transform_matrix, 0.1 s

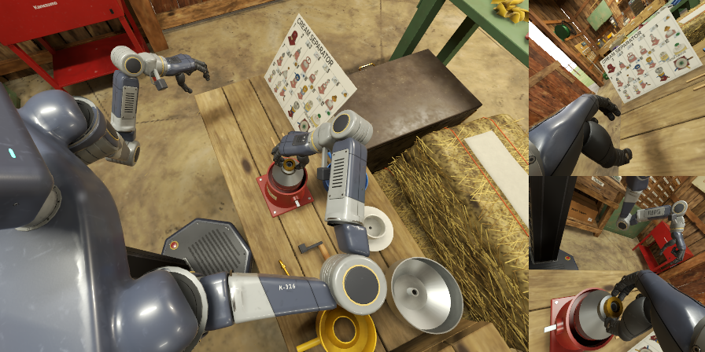R 475 -53 227, 0 0 -100, -56 83 0, 38, tips 15 20 124, 24 73 125, 6 73 125, -10 40 66, -21 40 59. L 423 398 218, 26 0 -96, -96 0 -26, 60, tips 15 -9 124, 23 -84 126, 7 -84 125, -10 -40 66, -21 -39 59. Base. Camera 229 -263 864, 23 32 -92, 80 -60 -1
right matrix: -0.826 -0.563 -0.001 0.475 -0.563 0.826 0.000 -0.053 0.001 0.000 -1.000 0.227; gripper: 0.038; thumb: 0.015 0.020 0.124; index: 0.024 0.073 0.125; middle: 0.006 0.073 0.125; ring: -0.010 0.040 0.066; little: -0.021 0.040 0.059
left matrix: 0.004 -0.965 0.263 0.423 -1.000 -0.004 0.001 0.398 0.000 -0.263 -0.965 0.218; gripper: 0.060; thumb: 0.015 -0.009 0.124; index: 0.023 -0.084 0.126; middle: 0.007 -0.084 0.125; ring: -0.010 -0.040 0.066; little: -0.021 -0.039 0.059
base: 0.000 0.000 0.000

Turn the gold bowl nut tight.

right matrix: -0.591 -0.807 0.000 0.474 -0.807 0.591 -0.010 -0.054 0.008 -0.006 -1.000 0.228; middle: 0.006 0.072 0.125; ring: -0.010 0.041 0.066
left matrix: 0.005 -0.965 0.263 0.423 -1.000 -0.005 0.001 0.398 0.001 -0.263 -0.965 0.217; index: 0.023 -0.085 0.126; middle: 0.006 -0.084 0.125
